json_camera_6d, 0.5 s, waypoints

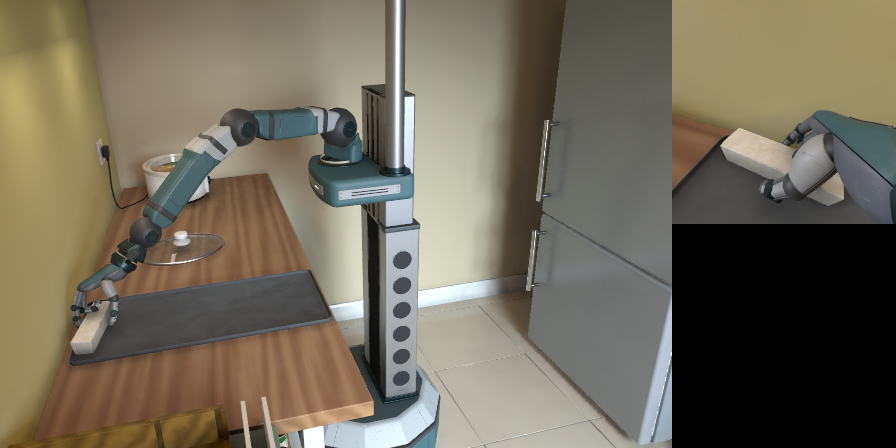R -564 228 1272, 6 99 -15, -99 5 -11, 37, tips 15 11 124, 15 82 125, 6 44 74. Base. Camera 711, -4 -92 -38
{"arm": {"position": [-0.564, 0.228, 1.272], "rotation": [0.097, -0.158, -0.983, -0.993, 0.046, -0.105], "gripper": 0.037, "thumb": [0.015, 0.011, 0.124], "index": [0.015, 0.082, 0.125], "middle": [0.006, 0.044, 0.074]}, "base": [0.000, 0.000, 0.000]}

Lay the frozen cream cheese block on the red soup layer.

{"arm": {"position": [-0.564, 0.229, 1.273], "rotation": [0.097, -0.159, -0.983, -0.993, 0.046, -0.106], "gripper": 0.028, "thumb": [0.015, 0.017, 0.124], "index": [0.015, 0.077, 0.125], "middle": [0.006, 0.044, 0.073]}, "base": [0.000, 0.000, 0.000]}
